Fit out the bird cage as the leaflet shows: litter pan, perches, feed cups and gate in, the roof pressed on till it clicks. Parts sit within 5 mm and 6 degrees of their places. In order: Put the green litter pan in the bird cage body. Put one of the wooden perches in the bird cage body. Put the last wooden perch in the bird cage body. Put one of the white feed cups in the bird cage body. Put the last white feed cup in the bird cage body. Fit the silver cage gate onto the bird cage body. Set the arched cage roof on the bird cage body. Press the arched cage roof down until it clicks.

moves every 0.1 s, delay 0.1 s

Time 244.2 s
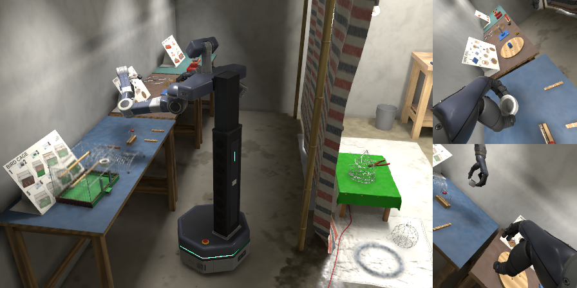C527 R434729928458591496410458492057t515511624i523583626m506583626r490540566l478540559e539726900 L354725853500600493502493400044t516484624i524426625m506425625r490457556l478459551e369707763

B472550514
B470553515
B469556516
B468559517
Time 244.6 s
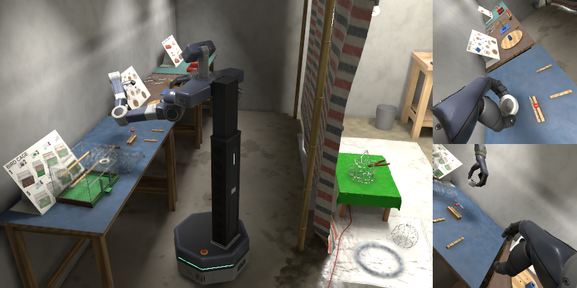C527 R425729900458591495410458488057t515511624i523583626m506583626r490540566l478540559e532726877 L348726823500600493506493400044t516484624i524426625m506425625r490457556l478459551e367707734

B467561517
B466561517
B466561517
Lt500488499 B466561517
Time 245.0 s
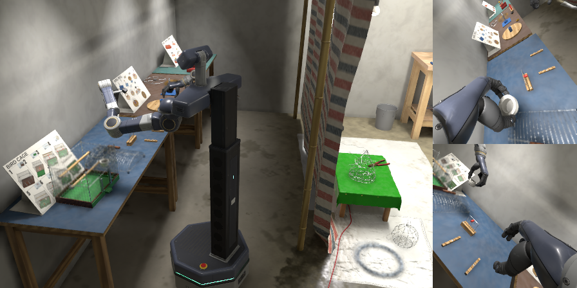C527 R415729866459591492411458483057t515511624i523583626m506583626r490540566l478540559e523726848 L342726785500600493512493401044t516484624i524426625m506425625r490457556l478459551e366707697

B467560516
B468558516
B469556515
B471553514
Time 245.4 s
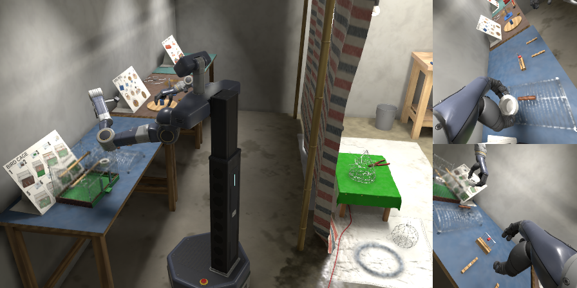C527 R408729832459591490412458479057t515511624i523583626m506583626r490540566l478540559e516726820 L339725747501600494517494402044t516484624i524426625m506425625r490457556l478459551e367707661

B473549513
B476544513
B478539511
B481534509
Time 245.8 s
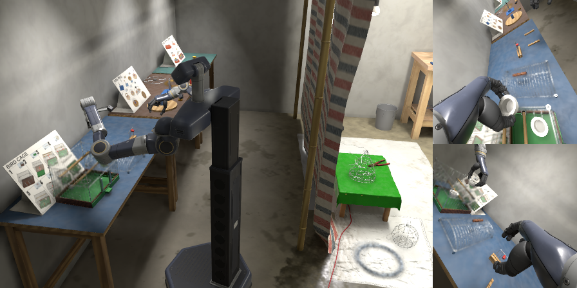C527 R402729803459591489413458475057t515511624i523583626m506583626r490540566l478540559e511726796 L337725715501600494521494402044t516484624i524426625m506425625r490457556l478459551e369707631

B484529508
B488523507
B491517505
B495511503
